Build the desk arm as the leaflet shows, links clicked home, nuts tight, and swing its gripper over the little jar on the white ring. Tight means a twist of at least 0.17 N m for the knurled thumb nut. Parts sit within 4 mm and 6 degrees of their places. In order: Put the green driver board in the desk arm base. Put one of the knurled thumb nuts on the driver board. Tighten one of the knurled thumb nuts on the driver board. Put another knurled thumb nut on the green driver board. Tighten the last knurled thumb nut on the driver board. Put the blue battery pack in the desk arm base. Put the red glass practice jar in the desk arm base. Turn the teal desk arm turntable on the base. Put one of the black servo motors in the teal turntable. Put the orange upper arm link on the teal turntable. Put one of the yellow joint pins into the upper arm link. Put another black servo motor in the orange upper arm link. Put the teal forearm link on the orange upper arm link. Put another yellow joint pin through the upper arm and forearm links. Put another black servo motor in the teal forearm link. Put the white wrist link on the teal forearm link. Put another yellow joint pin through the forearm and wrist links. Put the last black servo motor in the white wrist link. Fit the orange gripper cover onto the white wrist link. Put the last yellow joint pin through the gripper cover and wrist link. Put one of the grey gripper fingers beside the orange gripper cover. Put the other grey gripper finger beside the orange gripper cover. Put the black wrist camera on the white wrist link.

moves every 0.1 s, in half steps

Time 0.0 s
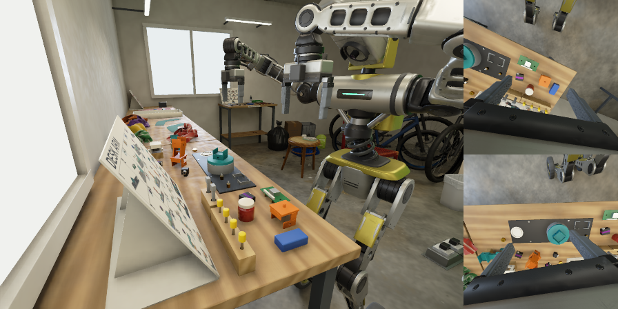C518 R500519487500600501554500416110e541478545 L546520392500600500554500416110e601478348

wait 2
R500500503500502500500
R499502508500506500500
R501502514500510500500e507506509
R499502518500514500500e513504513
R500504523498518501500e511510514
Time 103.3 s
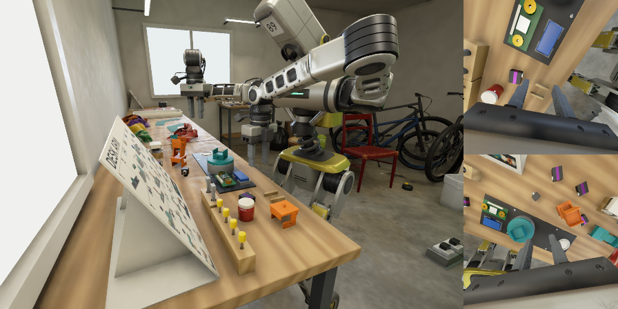C518 R465533462500600500412500548050e463510529 L522561411499600500580501560047e562484359

R553522393500476500500e480424429 L570446408500464500500e622468448
R555526389498474501500e482446408 L572446406499462498500
R554530390500474500500 L570450405500462497500
R549532394499476498500 L569450406500462497500
R552532394497474500500 L572450406499460498500
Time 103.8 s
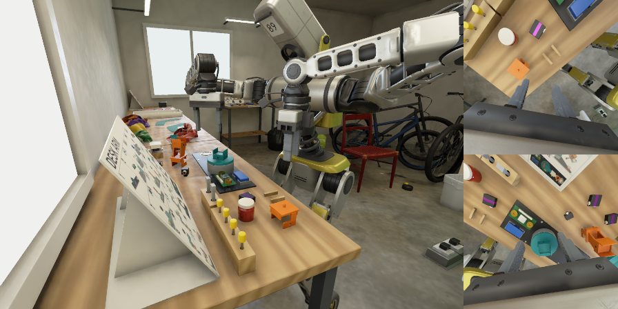C518 R479540433500600501404500527067e458500503 L541546386499600500554500584047e598480348

R552534394497474500500 L573452405499460498500
R552534394499474498500 L572456404500462497500e618530505
R550536395499476498500 L571458402499462498500e605538512
R550538395497476500500 L574460402499464498500e595542518
R549538396498476501500 L575466401499466498500
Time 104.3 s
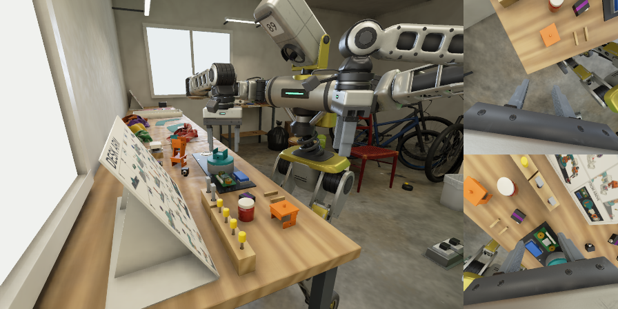C518 R494550405500600501400500503067e464504473 L561535360499600500521500598047e630490350

R547540395498476501500 L574476402499468498500
R547542395497478500500 L567492407500470497500
R547546400499480498500 L557508423500474497500
R540552411499480498500 L538524448498482497500
R532554430497484500500 L519528472498490497500
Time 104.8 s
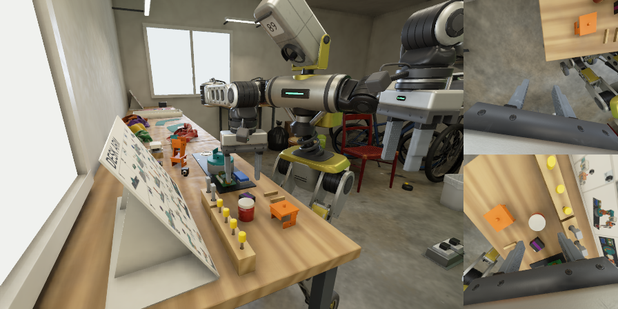C518 R507563379501600501401501483067e482509448 L575536341500600500499500600047e642502354

R517552459498490501500 L507518489499496498500
R504542482
R498522494497498500500
hold
hold
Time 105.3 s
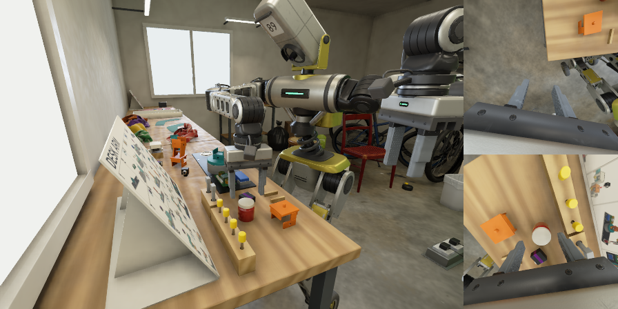C518 R508569375500600500402500480067e487513444 L576537340501600500498500600047e643503354

hold
hold
R500518500
R498536501
R498544501
R497544502
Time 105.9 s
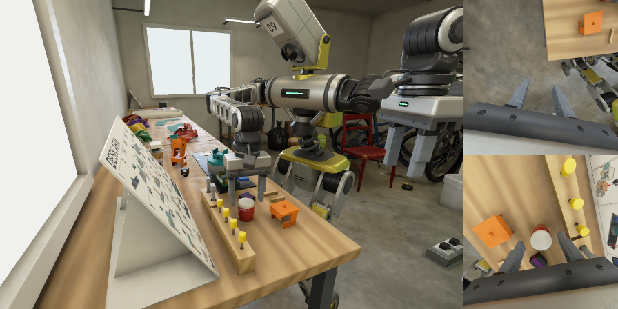C518 R508576375500600500402500480067e487516444 L576537340501600500498500600047e643503354

R498538501
R498530501
R500516500
hold
R500500500
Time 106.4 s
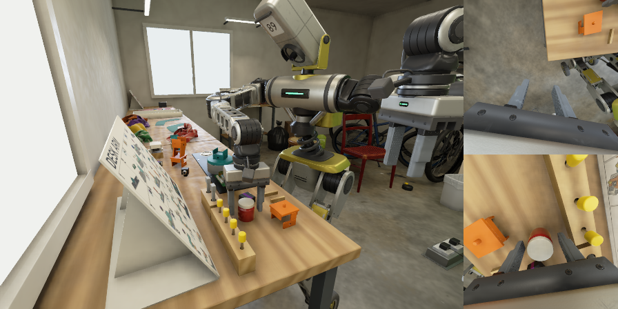C518 R507582375500600500402500480067e488519444 L576537340501600500498500600047e643503354

R500500500500500500460
R500500500500500500460
R500500500500500500460
R500500500500500500490
R500500500500500500490
R500500500500500500490
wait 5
R498476507500502500500
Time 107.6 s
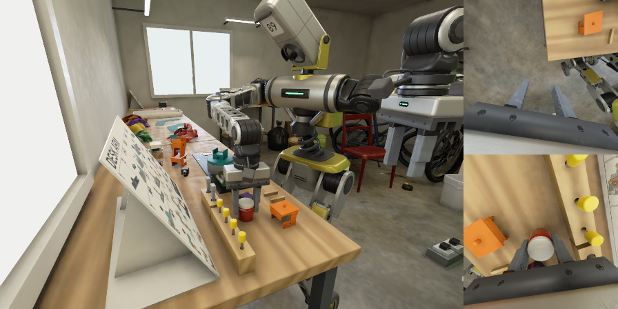C518 R507582375500600500402500480044e488519444 L576537340501600500498500600047e643503354

R495448516500506500500
R489424539500510500500
R482416562502512499500
R474418578502514499500
R471426590502516499500
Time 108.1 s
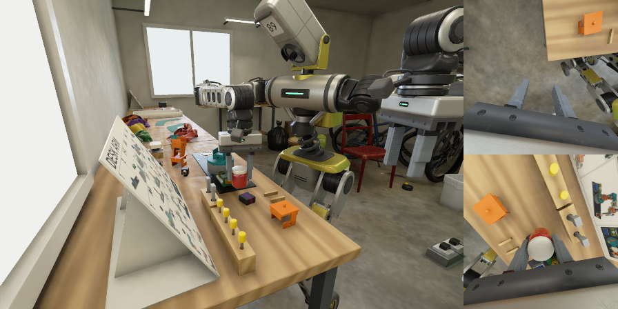C518 R504563388500600499401500489044e476510454 L576537340501600500498500600047e643503354

R470434599502518499500
R469440603502518499500
R468448606503518500500
R466456610503520500500
R465462611502522499500
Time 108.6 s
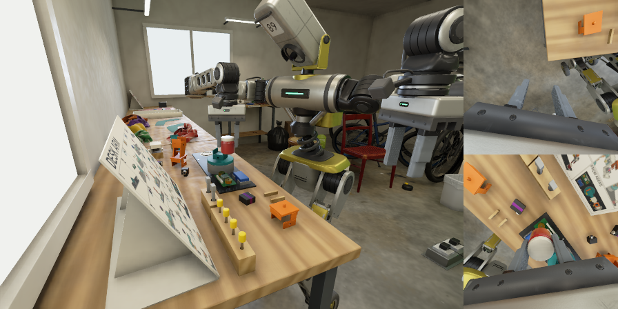C518 R495548416500600499400500506044e462503479 L576537340500600500498500600047e643503354

R464470614502522499500
R466480615502520499500
R466486615503520500500
R464494617503522500500
R464500617500522500500e520504636
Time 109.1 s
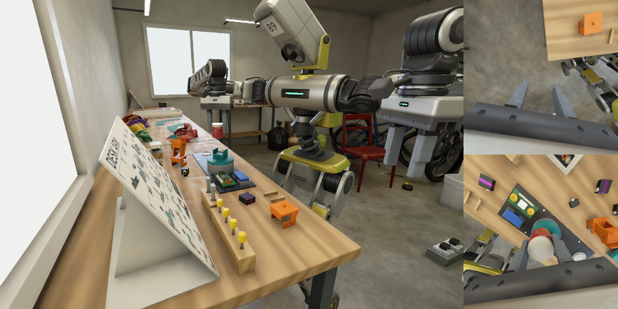C518 R486543447500600500403500526044e459503512 L576537340500600500498500600047e643503354

R464510617500522500500e535506640
R464518617502522499500
R464528614502520499500
R466534613502520499500
R466542610503518500500
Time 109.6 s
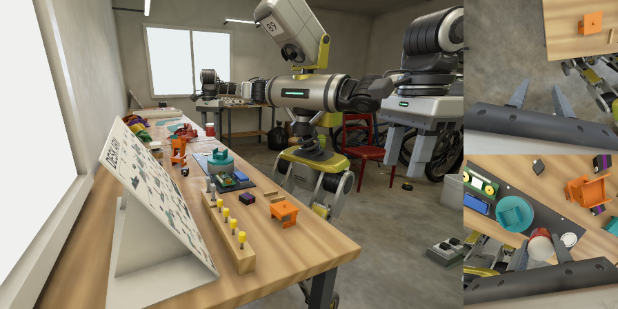C518 R476549478501600499411501545044e474507549 L576537340501600500498500600047e643503354

R467550604501518502500
R469560600500518500500
R471568593500516500500e592498566
R475576582501514502500e572496540
R479578567501514502500e551494526
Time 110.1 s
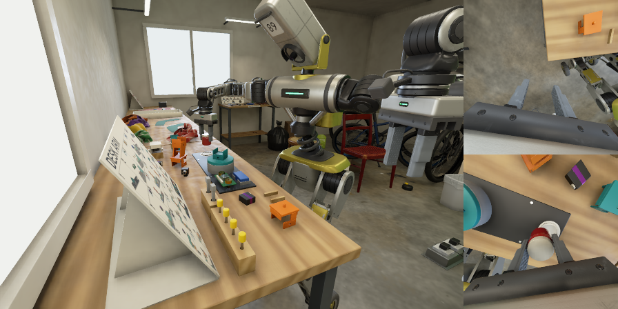C518 R468568506500600500419500559044e499507569 L576537340501600500498500600047e643503354

R488566543
R493550518500504500500
R498526504
R500508500
hold
hold
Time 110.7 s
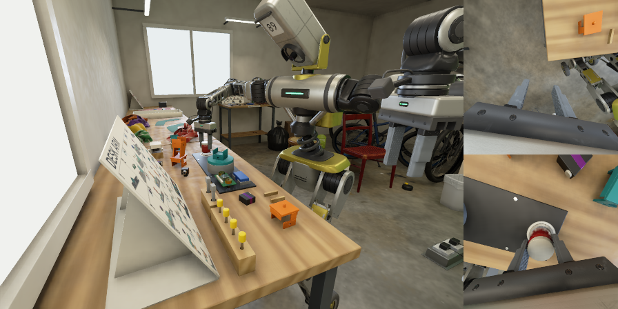C518 R467578510500600500421500562044e502505571 L576537340501600500498500600047e643503354

hold
R501500502
R502502503
R502506503
R501508502
R500508500
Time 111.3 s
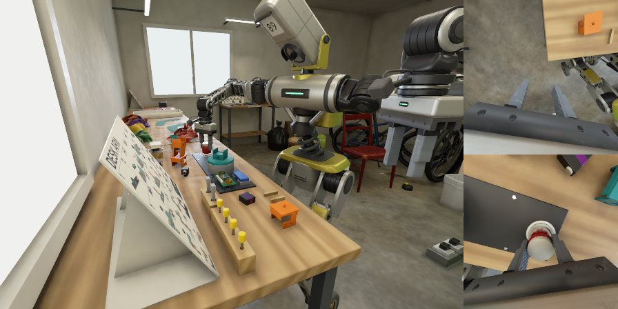C518 R467579511500600500421500562044e502505571 L576537340501600500498500600047e643503354

R500508500
R500508500
R500508500
R500506500
R500504500
hold
R500500500
hold
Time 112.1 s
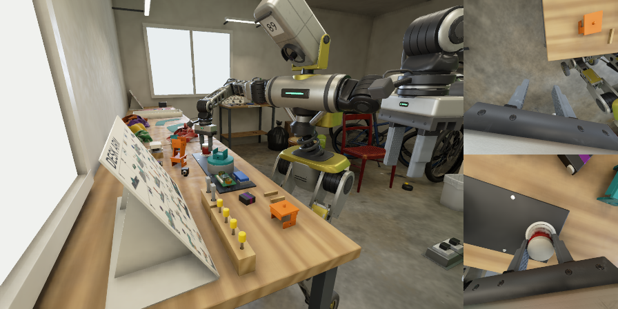C518 R467581511500600500421500562044e501505570 L576537340501600500498500600047e643503354

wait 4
R500500500500500500514
R500500500500502500512
hold
R500484500500500500500
R500460500
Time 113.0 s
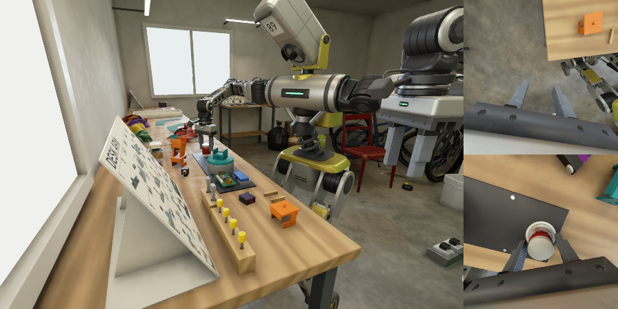C518 R467579511500600500422500562056e502505571 L576537340501600500498500600047e643503354

R504438495500498500500
R506428485500496500500
R515428463500494500500
R524434436500490500514
R532444414502488499500
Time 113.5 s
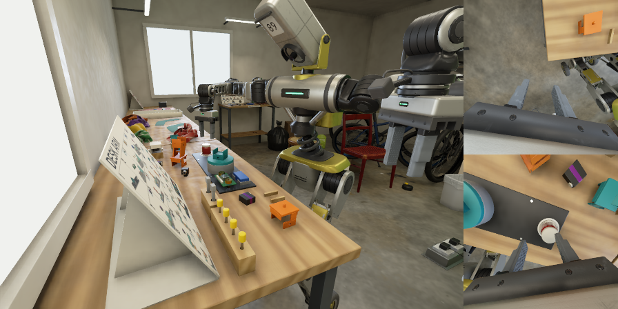C518 R470561503500600500419500558056e499506569 L576537340501600500498500600047e643503354

R538452402502486499500
R541460397500486500500
R543466396499486498500
R542474394499486498500e405496387 Le500502500
R542484394500486500500
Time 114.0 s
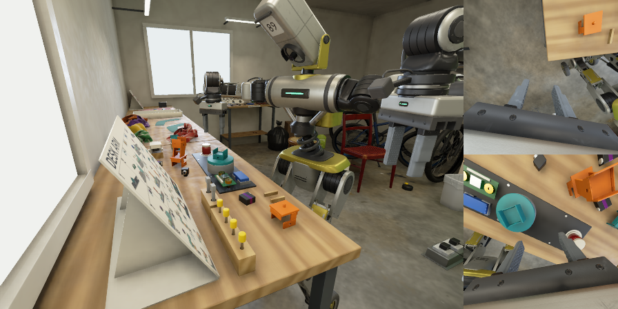C518 R481550475500600500412500547070e471507545 L576537340501600500498500600047e643503354

R536502409500488500500
R529524430499490498500
R517538457499494498500
R508544481
R502532493498498501500
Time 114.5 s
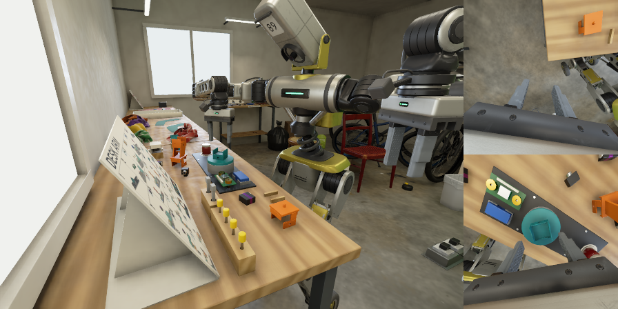C518 R487555459500600501409500541070e461510525 L576537340501600500498500600047e643503354

R502514499
hold
hold
hold
R498526501
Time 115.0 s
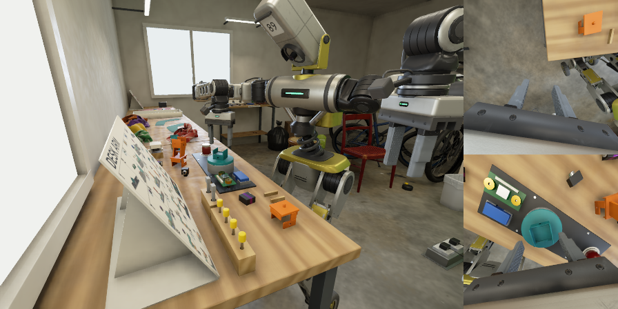C518 R487559458499600500408499540070e461510525 L576537340501600500498500600047e643503354

R498550504
R499554506
R500546503
R500528500
hold
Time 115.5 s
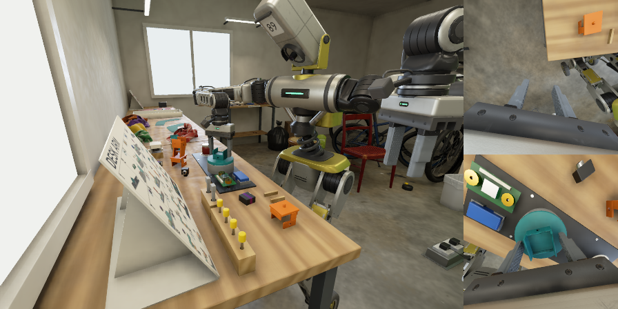C518 R487570459499600500408499540070e462515527 L576537340501600500498500600047e643503354

hold
R501500502500500500460
R500500500500500500460
R500500500500500500460
R500500500500500500490
R500500500500500500490
R500500500500500500490
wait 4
R500500500500508500500
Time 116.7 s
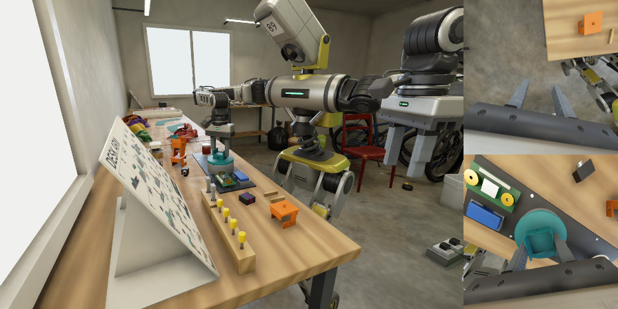C518 R487570459499600500408499540048e462515527 L576537340501600500498500600047e643503354

R502500499500518500500
R502500499500532500500
R502500499498540501500e500496500
R502500499498544501500
R503500500498546501500
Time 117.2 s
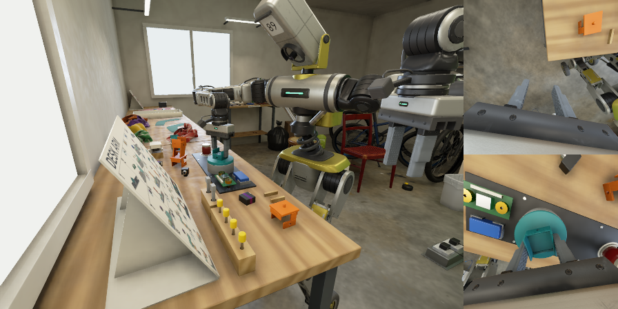C518 R487570459500600501421500562048e462515526 L575537340501600500498500600047e643503354

R503500500498546501500
R503500500498544501500
R504500499498544501500
R504500499498546501500
R504500499498544501500
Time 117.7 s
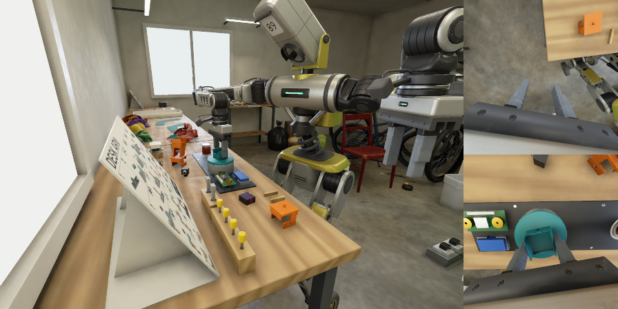C518 R487570459500600501447499585048e462516526 L575537340501600500498500600047e643503354

R504500499498540501500
R504500499498532501500
R504500499498524501500
R504500499498518501500
hold
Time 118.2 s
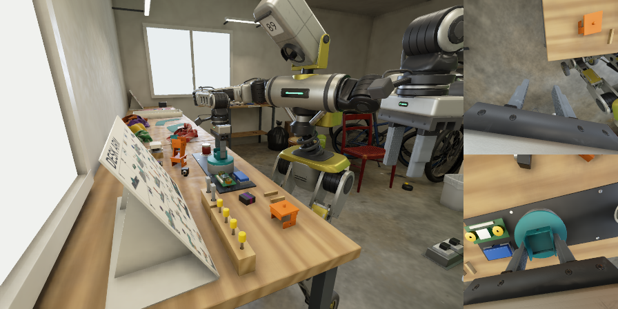C518 R487570459500600501463499593048e462516526 L575537340501600500498500600047e643503354

hold
hold
hold
hold
R504500499498510501500
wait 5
R500500500500500500500
hold
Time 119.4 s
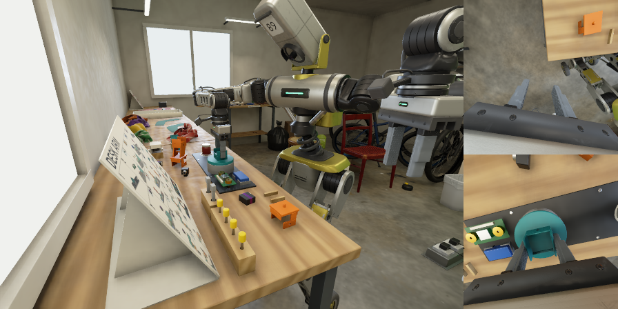C518 R487570459500600501464499593048e462516526 L576537340501600500498500600047e643503354

hold
hold
R502500499500500500514
R502500499500500500511
R500500500
hold
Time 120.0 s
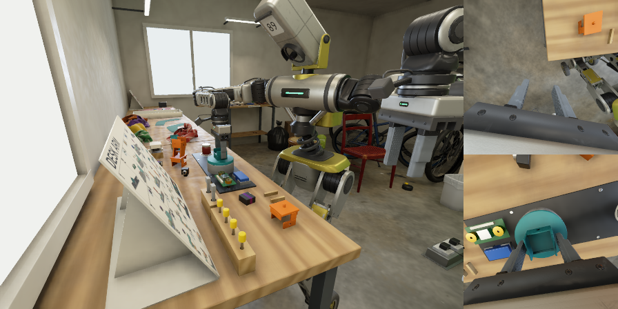C518 R487570459500600501464499593059e462516526 L576537340501600500498500600047e643503354

R501490502500504500500
R503464500498506501500
R497442500
R484438495500494500500
R459448489502486499500
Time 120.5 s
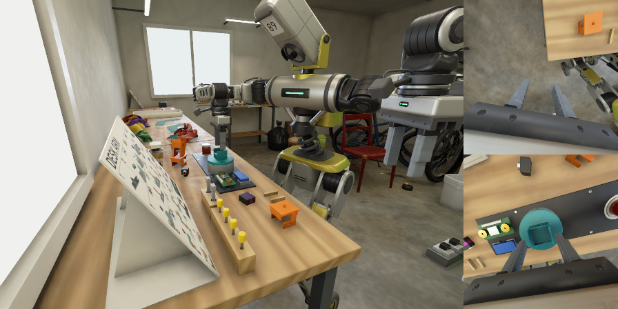C518 R486560459500600500465500594059e462512526 L576537340501600500498500600047e643503354

R427466481500478500500
R402486475500472500503
R387502471500468500500
R381516471500466500496
R380526472500464503500e492506471
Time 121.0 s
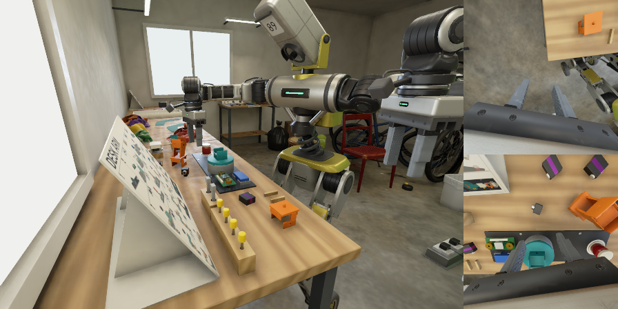C518 R460557452501600500442500581058e461512523 L576537340501600500498500600047e643503354

R381534471500464503500e491504462
R383538470500464503500
R390546472500468503500
R404556478500472503500
R427562484500478503500
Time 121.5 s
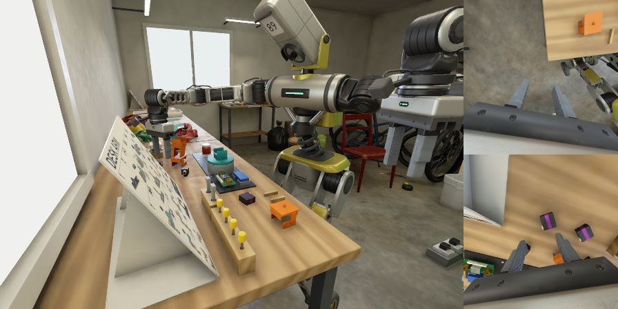C518 R430568445501600501419500559058e459515511 L576537340501600500498500600047e643503354

R457560490500486503500
R482548496500492503500
R496524498
hold
hold
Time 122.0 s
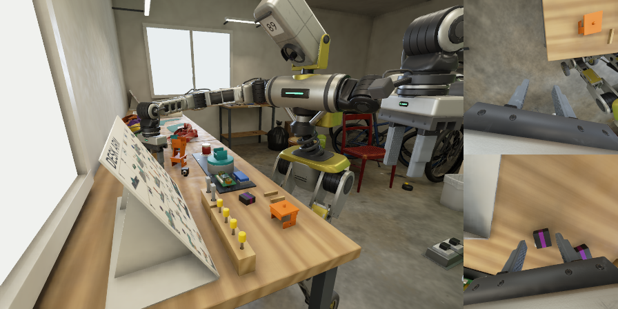C518 R424577444500600500415500553058e459518507 L576537340501600500498500600047e643503354

hold
hold
R498518501
R500536503
R501540504
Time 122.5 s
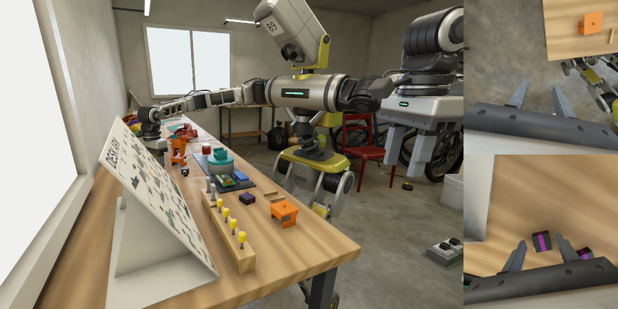C518 R424582444500600500415499553058e459520507 L576537340501600500498500600047e643503354

R500532503
R501518502
hold
R500500500
R500498500500500500460
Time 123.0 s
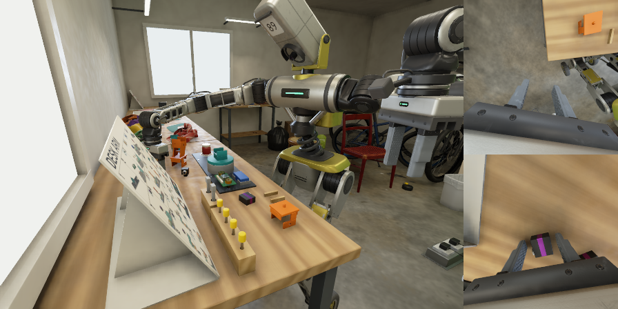C518 R424586444499600500415499553058e459522507 L576537340501600500498500600047e643503354

R500500500500500500460
R500500500500500500460
R500500500500500500490
R500500500500500500490
R500500500500500500490
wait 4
R503476500500496500500
R512450503500490500500
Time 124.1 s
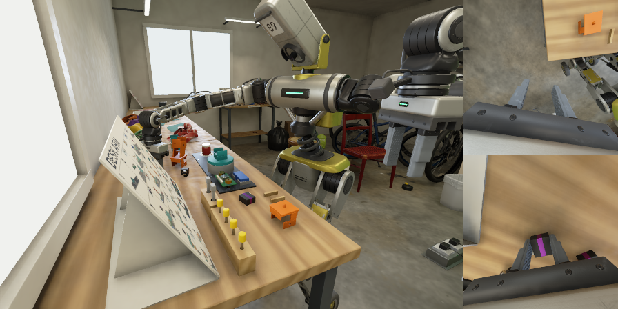C518 R425584444500600500415499552035e459521507 L576537340501600500498500600047e643503354

R539432508500480500500
R568428513500472500500
R589432517500464500500
R600438518500458497500
R604442520500456497500
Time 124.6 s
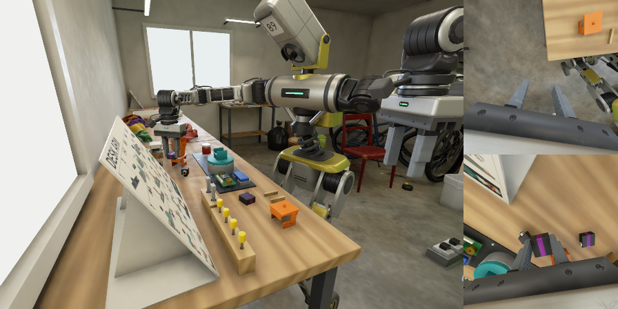C518 R443565448499600500403499526035e460514518 L576537340501600500498500600047e643503354

R607446521502454499500
R610450521502454499500e504476522
R612456520502454499500
R611466523502456499500
R607478521502460499500
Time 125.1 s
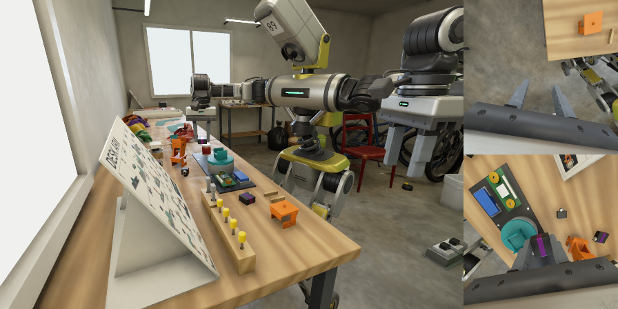C518 R473553454499600500401499484035e461509524 L576537340501600500498500600047e643503354

R589502517500468497500
R567522511500476497500
R538538506500484497500
R516540501500492500500
R506526501
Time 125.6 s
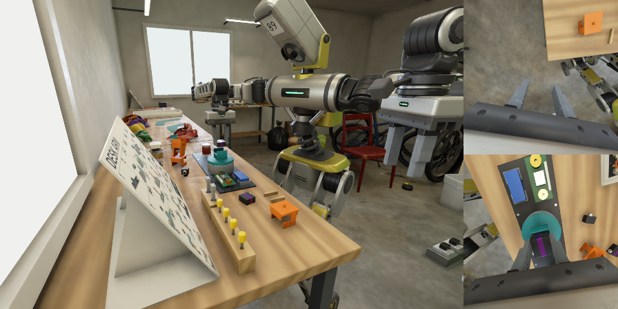C518 R488559456499600500406499465035e461512522 L576537340501600500498500600047e643503354

hold
hold
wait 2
R498500501
R496500505
R495502506
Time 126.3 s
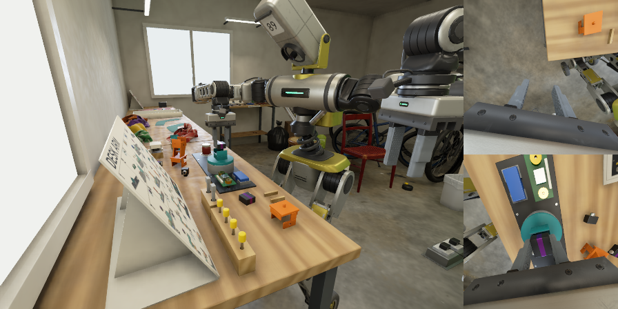C518 R488560457499600500406499465035e461512523 L576537340501600500498500600047e643503354

R498506504
R500510500
R500512500
R500510500
R500510500
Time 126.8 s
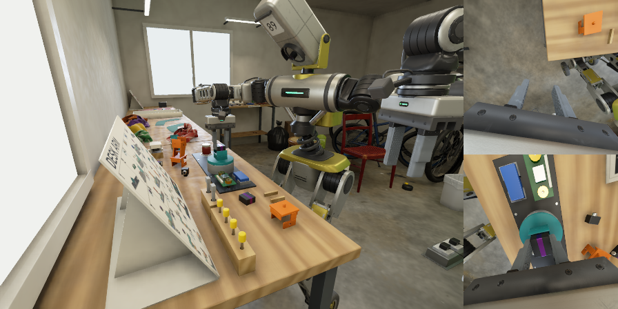C518 R487562457499600500406499465035e461513524 L576537340501600500498500600047e643503354

R500510500
R500510500
R500510500
R500510500
R500510500
